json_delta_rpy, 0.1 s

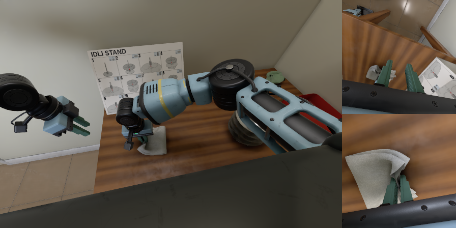R 439 51 14, 0 -8 -100, 9 99 -8, 8. L 457 241 144, 5 -25 -97, 99 16 1, 30. Base. Camera 155 -14 563, 58 -12 -80, -20 -98 0

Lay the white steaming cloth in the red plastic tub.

{"right": {"grip": 0.06}}
